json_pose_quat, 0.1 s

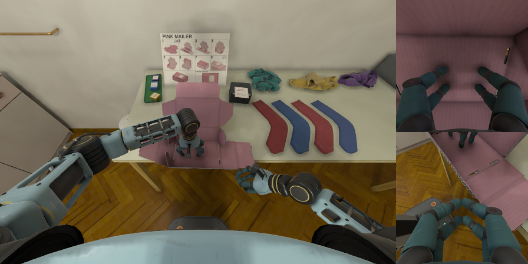R 304 -176 812, 36 54 -76, 84 -55 0, 0, tips 19 -6 130, 19 7 130, -19 8 130, -19 -5 130. L 437 33 797, 0 0 -100, 3 100 0, 53, tips 18 35 131, 19 -34 130, -19 -32 130, -19 33 131. Base. Head 0 54. Camera 122 -2 1390, 58 0 -81, 0 -100 0
{"right": {"position": [0.304, -0.176, 0.812], "rotation": [0.164, -0.825, -0.446, -0.306], "gripper": 0.000, "thumb": [0.019, -0.006, 0.130], "index": [0.019, 0.007, 0.130], "middle": [-0.019, 0.008, 0.130], "ring": [-0.019, -0.005, 0.130]}, "left": {"position": [0.437, 0.033, 0.797], "rotation": [0.002, 0.014, 1.000, 0.002], "gripper": 0.053, "thumb": [0.018, 0.035, 0.131], "index": [0.019, -0.034, 0.130], "middle": [-0.019, -0.032, 0.130], "ring": [-0.019, 0.033, 0.131]}, "base": [0.000, 0.000, 0.000], "head": [-0.002, 0.950]}

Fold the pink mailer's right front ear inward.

{"right": {"position": [0.328, -0.177, 0.811], "rotation": [0.166, -0.823, -0.450, -0.305], "thumb": [0.019, -0.004, 0.130], "index": [0.019, 0.003, 0.129], "middle": [-0.019, 0.004, 0.129], "ring": [-0.019, -0.002, 0.129]}, "left": {"position": [0.437, 0.034, 0.788], "rotation": [0.002, 0.012, 1.000, 0.001], "gripper": 0.056, "thumb": [0.018, 0.036, 0.131], "index": [0.019, -0.036, 0.131], "middle": [-0.019, -0.036, 0.131], "ring": [-0.019, 0.036, 0.131]}}
